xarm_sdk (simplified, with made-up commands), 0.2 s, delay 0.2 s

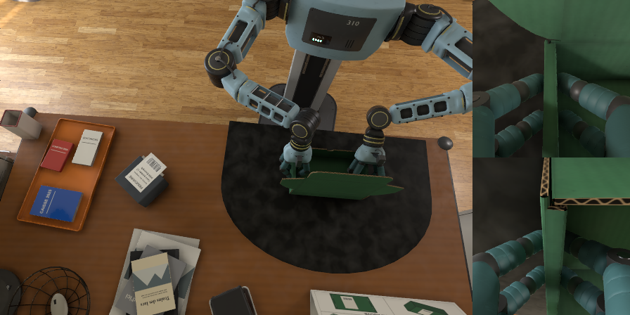R 534 -33 41, 31 5 -95, -16 99 0, 3, tips 19 -9 130, 19 10 130, -19 10 130, -19 -9 130. L 527 199 43, 77 11 -62, 14 -99 -1, 4, tips 19 9 128, 19 -11 127, -19 -11 126, -19 14 128. Base. Camera 859 -129 980, -33 -10 -94, -24 97 -2
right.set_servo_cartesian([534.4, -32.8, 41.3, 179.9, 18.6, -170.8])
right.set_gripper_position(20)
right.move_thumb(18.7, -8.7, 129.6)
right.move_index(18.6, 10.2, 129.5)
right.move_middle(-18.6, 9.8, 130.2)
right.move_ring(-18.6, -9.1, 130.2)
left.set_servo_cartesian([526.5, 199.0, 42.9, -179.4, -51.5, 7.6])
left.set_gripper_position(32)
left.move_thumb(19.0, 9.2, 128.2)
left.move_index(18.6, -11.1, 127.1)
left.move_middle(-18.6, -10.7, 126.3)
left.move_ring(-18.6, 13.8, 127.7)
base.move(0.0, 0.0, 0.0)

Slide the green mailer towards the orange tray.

right.set_servo_cartesian([534.6, -33.4, 33.8, 180.0, 18.2, -170.9])
right.set_gripper_position(0)
right.move_thumb(18.8, 11.4, 118.4)
right.move_index(18.6, -19.5, 110.7)
right.move_middle(-18.6, -21.7, 109.5)
right.move_ring(-18.6, 20.9, 109.8)
left.set_servo_cartesian([527.2, 199.0, 26.0, -180.0, -52.3, 8.2])
left.set_gripper_position(0)
left.move_thumb(18.4, 3.7, 126.3)
left.move_index(18.6, -10.2, 126.7)
left.move_middle(-18.6, -11.0, 127.0)
left.move_ring(-18.6, 16.0, 127.9)
base.move(-0.1, 0.0, 0.0)
